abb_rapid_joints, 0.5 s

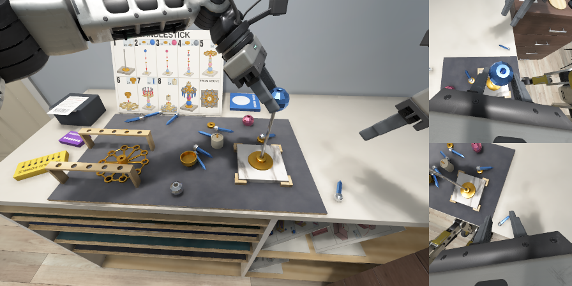R joints 127 81 -111 122 -81 76 10, 408 -296 190, 36 22 -90, 52 -85 0, 38. L joints 105 14 -97 74 -42 63 -53, 460 -100 221, -17 -65 -74, -97 26 0, 48. Torso joints 335. Base. Head 3 44. Camera 122 5 412, 72 4 -69, 6 -100 0
T_ROB_R: MoveAbsJ [127.2,81.0,-111.0,121.9,-81.0,75.5,9.7], vmax, fine, tool0;
T_ROB_R: g_MoveTo 37.6;
T_ROB_L: MoveAbsJ [105.3,13.7,-96.7,74.0,-42.3,62.9,-52.9], vmax, fine, tool0;
T_ROB_L: g_MoveTo 47.9;
Set_torso [335.1];
Set_base [0.0,0.0,0.0];
Set_head [3.3,43.9];

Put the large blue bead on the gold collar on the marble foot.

T_ROB_R: MoveAbsJ [127.2,81.0,-111.0,121.8,-81.0,75.5,9.8], vmax, fine, tool0;
T_ROB_L: MoveAbsJ [95.8,14.4,-100.3,76.8,-47.9,54.8,-56.7], vmax, fine, tool0;
T_ROB_L: g_MoveTo 39.3;
Set_head [3.2,43.9];
